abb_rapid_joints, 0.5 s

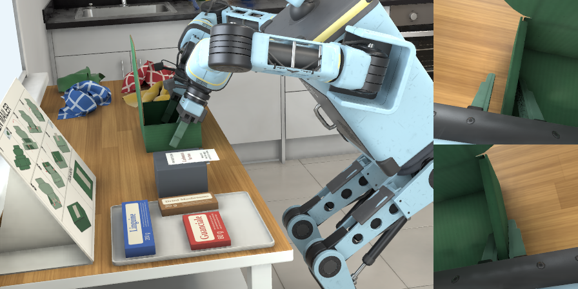R joints 140 53 -112 128 60 -70 83, 521 -223 22, 49 0 -87, -1 -100 0, 10. L joints 142 12 -111 111 68 -78 102, 524 22 28, 51 8 -85, 0 -100 -9, 34. Torso joints 257. Base. Camera 668 1635 570, -15 -93 -33, -98 18 -5
T_ROB_R: MoveAbsJ [139.9,53.0,-111.9,128.1,60.3,-70.3,83.0], vmax, fine, tool0;
T_ROB_R: g_MoveTo 9.6;
T_ROB_L: MoveAbsJ [142.2,12.1,-111.1,111.2,67.9,-78.0,102.3], vmax, fine, tool0;
T_ROB_L: g_MoveTo 34.3;
Set_torso [257.3];
Set_base [0.0,0.0,0.0];

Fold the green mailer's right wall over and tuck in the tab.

T_ROB_R: MoveAbsJ [138.9,53.0,-112.3,128.0,58.6,-69.5,83.9], vmax, fine, tool0;
T_ROB_R: g_MoveTo 31.1;
T_ROB_L: MoveAbsJ [143.7,15.0,-104.9,106.8,81.3,-78.6,91.6], vmax, fine, tool0;
T_ROB_L: g_MoveTo 39.1;
Set_base [0.2,-0.1,0.0];
